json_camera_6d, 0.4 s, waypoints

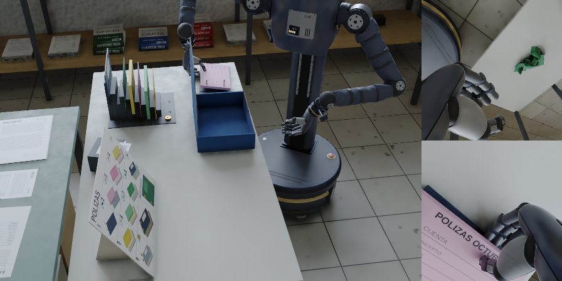R -45 -325 2368, 72 50 49, -69 61 39, 21, tips 14 29 124, 21 65 125, 4 65 126, -13 67 121, -28 68 109. L 322 -55 2171, -97 12 21, -22 -78 -59, 24, tips 15 -28 124, 21 -66 125, 4 -66 125, -12 -67 122, -28 -69 109. Base. Camera 2046, -2 -78 -62
{"right": {"position": [-0.045, -0.325, 2.368], "rotation": [0.104, 0.617, -0.780, -0.691, 0.608, 0.390], "gripper": 0.021, "thumb": [0.014, 0.029, 0.124], "index": [0.021, 0.065, 0.125], "middle": [0.004, 0.065, 0.126], "ring": [-0.013, 0.067, 0.121], "little": [-0.028, 0.068, 0.109]}, "left": {"position": [0.322, -0.055, 2.171], "rotation": [-0.089, 0.618, -0.781, -0.225, -0.777, -0.588], "gripper": 0.024, "thumb": [0.015, -0.028, 0.124], "index": [0.021, -0.066, 0.125], "middle": [0.004, -0.066, 0.125], "ring": [-0.012, -0.067, 0.122], "little": [-0.028, -0.069, 0.109]}, "base": [0.000, 0.000, 0.000]}

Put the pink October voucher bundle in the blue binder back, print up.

{"right": {"position": [-0.060, -0.334, 2.370], "rotation": [0.103, 0.617, -0.780, -0.644, 0.639, 0.420], "gripper": 0.022, "thumb": [0.015, 0.029, 0.124], "index": [0.021, 0.065, 0.125], "middle": [0.004, 0.065, 0.125], "ring": [-0.012, 0.066, 0.122], "little": [-0.027, 0.068, 0.109]}, "left": {"position": [0.322, -0.056, 2.171], "rotation": [-0.089, 0.618, -0.782, -0.225, -0.777, -0.588], "gripper": 0.024, "thumb": [0.015, -0.027, 0.124], "index": [0.021, -0.066, 0.125], "middle": [0.004, -0.066, 0.125], "ring": [-0.012, -0.067, 0.122], "little": [-0.028, -0.069, 0.109]}, "base": [0.000, 0.000, 0.000]}
